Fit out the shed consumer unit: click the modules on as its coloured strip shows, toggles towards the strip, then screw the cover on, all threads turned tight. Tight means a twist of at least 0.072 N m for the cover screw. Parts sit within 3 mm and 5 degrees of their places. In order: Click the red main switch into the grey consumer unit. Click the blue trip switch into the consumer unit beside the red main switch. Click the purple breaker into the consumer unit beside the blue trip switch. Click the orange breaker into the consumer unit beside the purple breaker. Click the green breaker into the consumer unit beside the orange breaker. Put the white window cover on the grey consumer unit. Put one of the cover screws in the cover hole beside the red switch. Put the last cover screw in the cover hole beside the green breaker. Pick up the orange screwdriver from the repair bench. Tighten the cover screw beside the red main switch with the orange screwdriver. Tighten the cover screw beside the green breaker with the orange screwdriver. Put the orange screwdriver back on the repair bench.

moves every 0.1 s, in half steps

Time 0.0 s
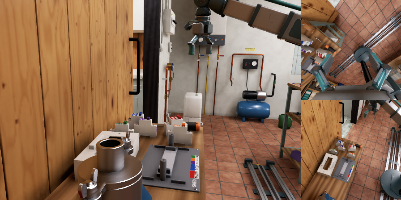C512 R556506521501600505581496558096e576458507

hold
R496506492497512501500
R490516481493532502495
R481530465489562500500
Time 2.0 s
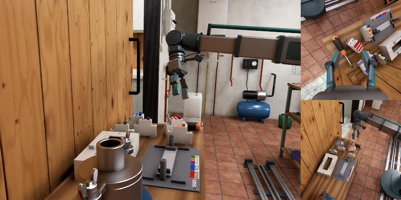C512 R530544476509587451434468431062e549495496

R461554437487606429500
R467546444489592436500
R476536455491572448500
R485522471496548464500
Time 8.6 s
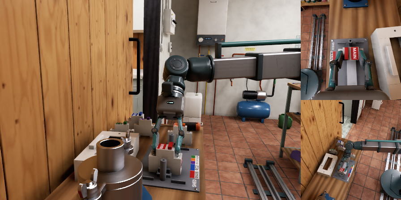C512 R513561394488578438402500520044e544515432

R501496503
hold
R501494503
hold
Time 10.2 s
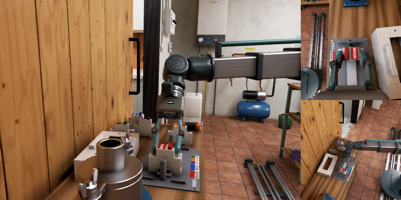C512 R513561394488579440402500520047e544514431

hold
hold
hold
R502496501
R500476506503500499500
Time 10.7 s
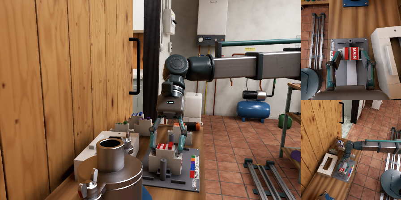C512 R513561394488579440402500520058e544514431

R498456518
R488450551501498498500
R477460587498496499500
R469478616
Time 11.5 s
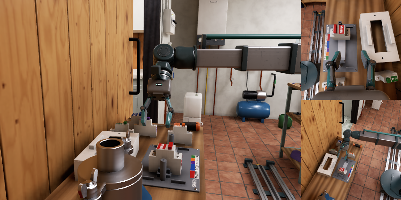C512 R505553421490578438401500517058e536508455

R463500640497496501500
R463500640498496499500
R465500638498496499500
R465500638498496499500
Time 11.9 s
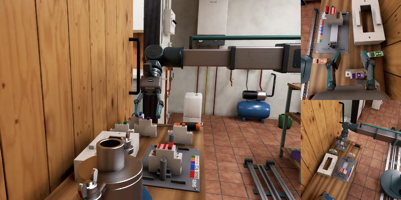C512 R499553444491577437401500514058e529508475

R465500638497496501500
R464500636497496501500
R467500626497496501500
R474500603
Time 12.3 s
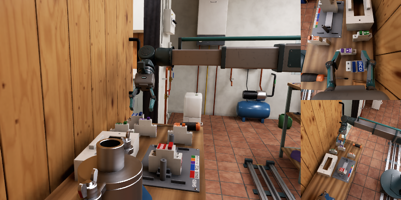C512 R494553463492576436401500512058e522509495

R481500576
R488500545500498500500
hold
hold
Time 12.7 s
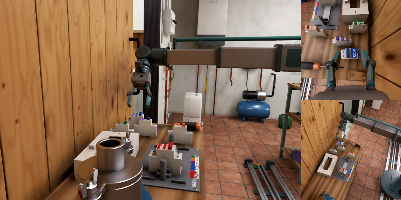C512 R491553475493576435401500511058e518509504

hold
R500502500
R498520493
R498542489
R498556487
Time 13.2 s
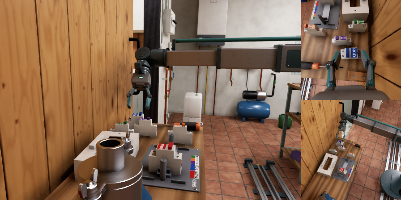C512 R490555475493576435401500511058e518511504

R499556491
R499538496
hold
R500508500
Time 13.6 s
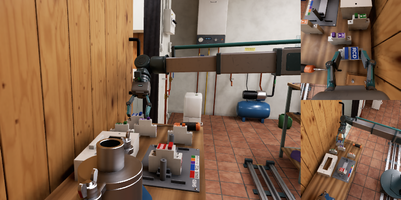C512 R490562473493576435401500511058e518517503

R500504500501500498475
R500502500
hold
hold
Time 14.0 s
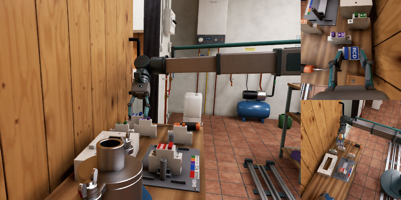C512 R490563473493576435401501511044e518518503

hold
hold
hold
hold
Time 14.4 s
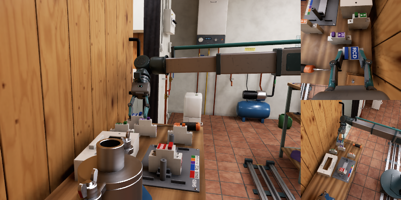C512 R490563473493576435401501511044e518518503

R500478500
R500454500
R501420496
R505396487
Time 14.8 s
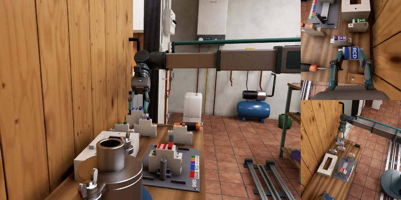C512 R490555473493576435401501511043e518513502

R514398460499502502500
R526414428
R537448398497504501500
R541476379498504499500
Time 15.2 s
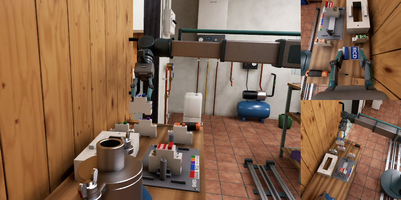C512 R494542462492576435401500512043e522500494

R545496374498506499500
R547502370
R547504370500504500500
R547504370500504500500
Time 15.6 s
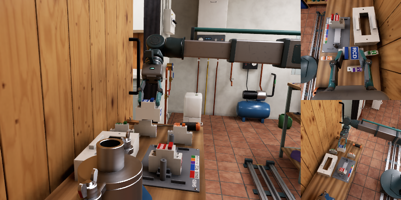C512 R502543441491576436401500515043e531500476

R547504370500504500500
R547504370500506500500
R547504370
R546510372500504500500
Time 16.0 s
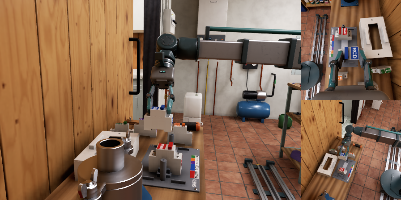C512 R510544420489576436402500517043e540501458

R541526385500504500500
R533546403
R520556433
R510554461
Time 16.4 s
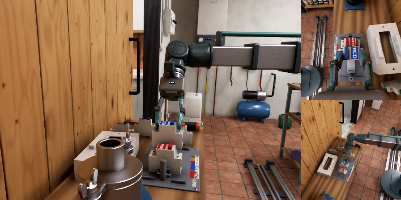C512 R514549406488576437402500519043e546506443

R504538482
hold
hold
R500500500
hold
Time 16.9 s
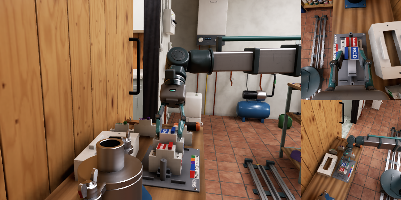C512 R515554404488576436402500519043e547510441

hold
R499506497
R497512497
R498522495497502501500
R497526497
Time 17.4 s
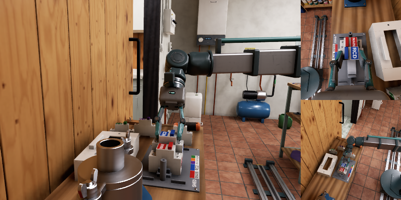C512 R514557404488576436402500519043e546512441

R498528499
R500528500500500500500
R500528500
R500526500
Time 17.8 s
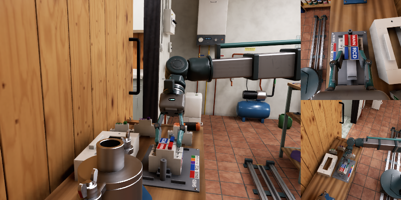C512 R514561403487575436402500520043e547516441

R498526499
R499532497
R499532497
hold
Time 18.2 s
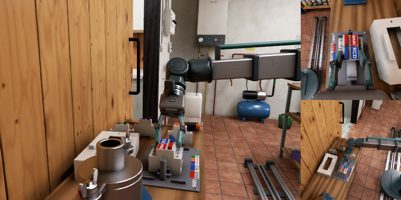C512 R515561403487574434402500520044e546517442

R499522497
R498512499
R500502500
R500496500
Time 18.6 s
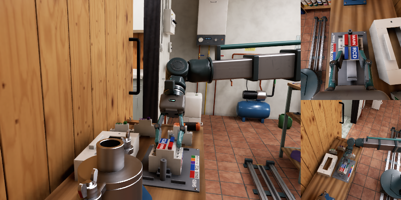C512 R514561403487574434402500520044e547517442

R500494500
hold
hold
R500498500500500500500
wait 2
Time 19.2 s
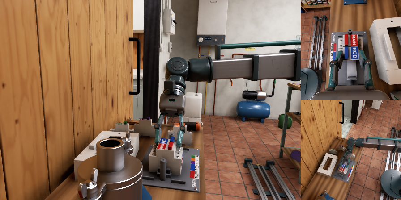C512 R514561403487575435402500520044e547516441

hold
R500500500500500500514
hold
hold
hold
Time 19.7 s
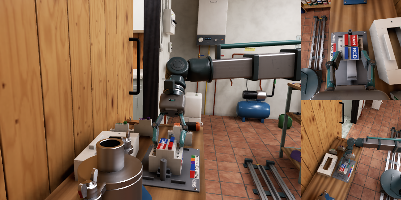C512 R514561403487575435402500520058e547516441

R502500501
R501482504503500499500
R497460509
R488450538503498499500
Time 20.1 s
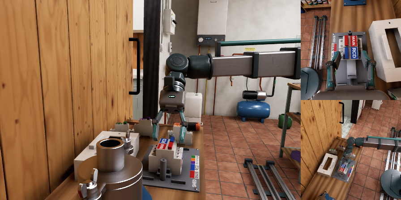C512 R514557404487576436402500520058e547514441

R480456574
R470472606500496500500
R466486624500494500500
R465496632
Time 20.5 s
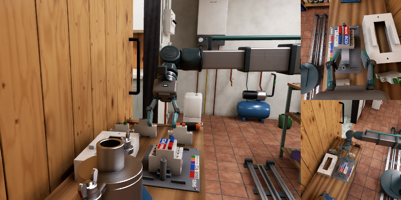C512 R510553418489576436402500518058e542509453

R464498636502494501500
R463500638502494501500
R464500636503494499500
R465500634503494499500
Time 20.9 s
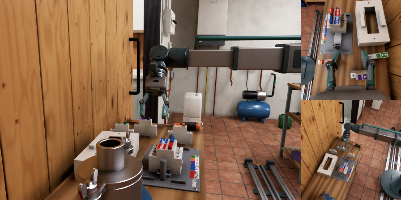C512 R504553439490576436401500515058e534509472

R465500628503496499503
R472500607500496500500
R478500584500496500500
R488500551
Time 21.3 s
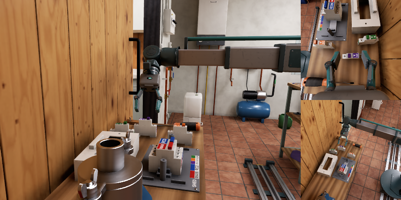C512 R499553459493576436401500512061e528509488

R492500527
R497500509
hold
hold
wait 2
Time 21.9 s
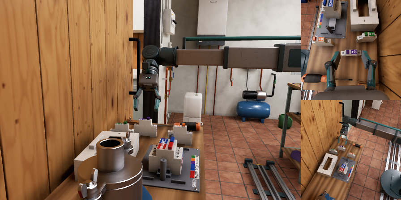C512 R498553461493577436401500511061e526509491

R499512496
R499524491
R498540487
R498546489
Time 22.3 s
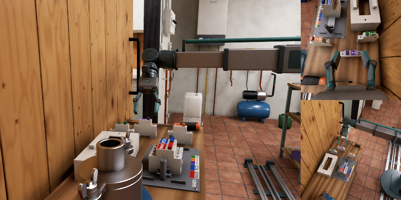C512 R498556459493577436401500511061e526511490

R499546491
R499538496
R501524498
hold
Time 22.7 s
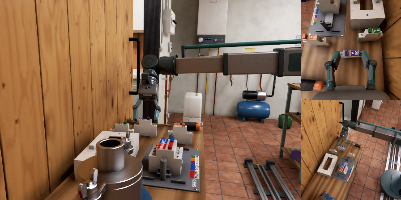C512 R498562459493576436401500511061e526517489

hold
R500500500502502501472
hold
R500500500
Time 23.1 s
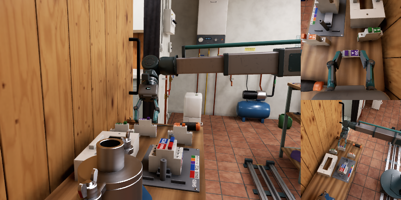C512 R498562459492577437401500512048e527517489

R500500500500500500500
hold
hold
hold
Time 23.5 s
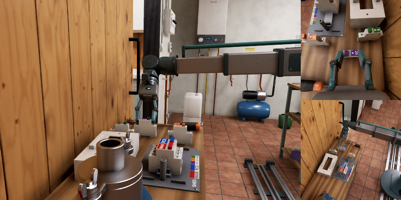C512 R498562459492577437401500512043e527517489

hold
R501480496
R505458485
R518442456500502500500
R532438424500504500500
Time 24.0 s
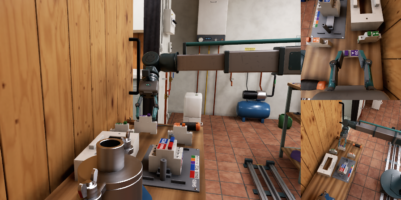C512 R498559458492577437401500512043e527513487

R542442396
R547446381500506500500
R550450373498506499500
R550452373498506499500
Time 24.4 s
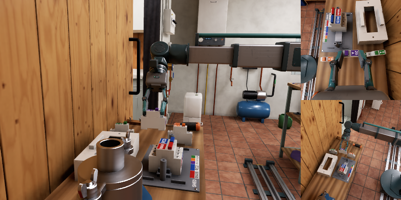C512 R506549439490577437401500515043e536505471

R550456371498506499500
R547466375500506500500
R541502387
R531542407499504502500
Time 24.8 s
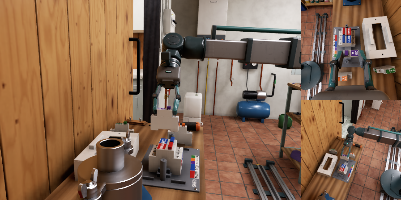C512 R514543419488577438402500518043e545500453

R517564440
R508564467
R503542486
hold
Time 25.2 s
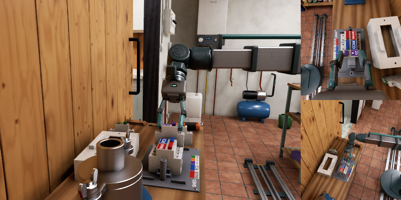C512 R516552411487577437402500519043e548509447

hold
hold
hold
R499508497499500497500
R498514495
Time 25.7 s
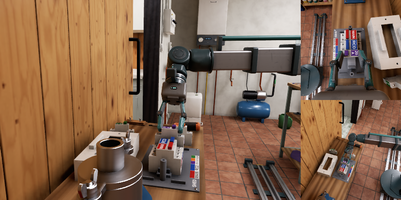C512 R516554411487577437402500519043e548510447

R498522495
R498528495
R499530497
R500528500
